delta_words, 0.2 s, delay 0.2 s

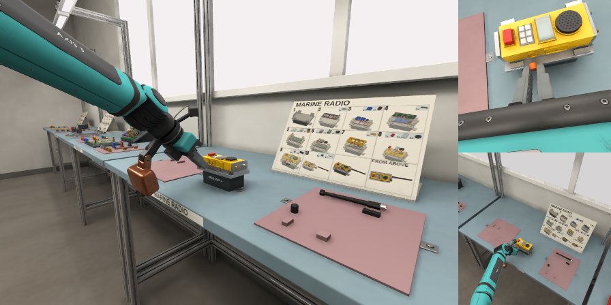R -83 146 604, 50 71 50, 70 1 -71, 9. Camera 216, 0 18 98, 100 1 0

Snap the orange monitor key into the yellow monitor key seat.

R right 9 away 7 tipaway 0 close 9
